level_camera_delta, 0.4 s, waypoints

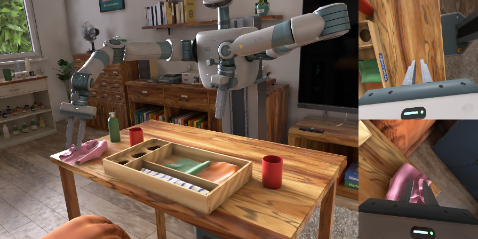R -446 409 1112, -21 95 -25, -98 -19 9, 30. L 145 329 1162, -14 98 10, 64 1 77, 16. Base. Camera 460, -2 28 96, 100 6 0

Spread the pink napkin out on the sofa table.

R496516495500500500500 L500500500 B500500500
